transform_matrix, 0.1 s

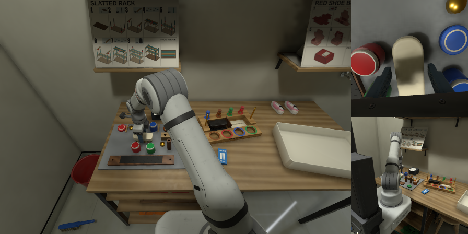R 560 336 51, 0 0 -100, 100 -8 0, 62. Base. Head 0 44. Camera 6 150 733, 72 0 -69, 0 -100 0
matrix: 0.075 0.997 0.002 0.560 0.997 -0.075 -0.002 0.336 -0.002 0.002 -1.000 0.051; gripper: 0.062
base: 0.000 0.000 0.000
head: 0.000 0.767

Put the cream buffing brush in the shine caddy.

matrix: 0.075 0.997 0.003 0.560 0.997 -0.075 -0.002 0.336 -0.001 0.004 -1.000 0.051; gripper: 0.038
